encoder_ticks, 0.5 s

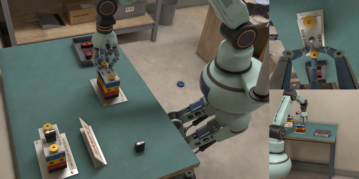R joints -13 26 82 -2 63 30, 520 126 112, -1 0 -100, 96 -28 -1, 30, tips 0 -23 146, 21 12 146, -20 11 146. Torso joints 215. Camera 505 1014 796, -9 -73 -68, -100 5 9
1895,2342,2981,2022,2763,2395,30,0,-23,146,21,12,146,-20,11,146,215

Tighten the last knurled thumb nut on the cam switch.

1896,2343,2979,2023,2766,1631,30,0,-23,146,21,12,146,-20,11,146,215
